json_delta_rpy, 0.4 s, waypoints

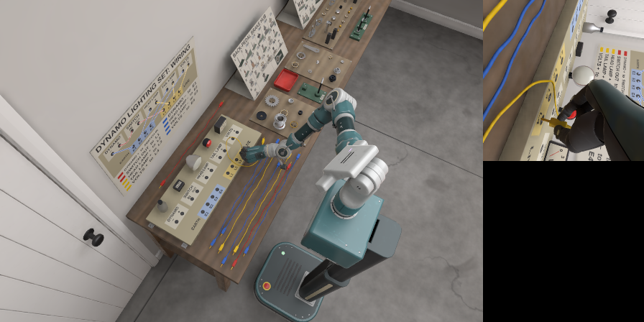R 517 -277 36, 79 -29 -55, 36 93 2, 0, tips 14 37 123, 16 57 125, 7 45 64, -10 42 57, -22 41 52. Base. Camera 161 444 1482, 21 -41 -89, -87 -49 2

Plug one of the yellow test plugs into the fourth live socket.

{"arm": {"position": {"x": -1.3, "y": -6.6, "z": -20.1}, "rotation": {"roll": -0.3, "pitch": 0.7, "yaw": 0.0}, "thumb": {"thumb_x": 7.3, "thumb_y": 30.6, "thumb_z": -15.3}, "index": {"index_x": 7.1, "index_y": -32.2, "index_z": -17.9}, "middle": {"middle_x": 0.0, "middle_y": 0.0, "middle_z": 0.1}, "ring": {"ring_x": 0.0, "ring_y": 1.1, "ring_z": -0.7}, "little": {"little_x": 0.0, "little_y": 1.0, "little_z": -1.0}}, "base": {"forward": -0.1, "left": -0.1, "turn_left": 0.0}}
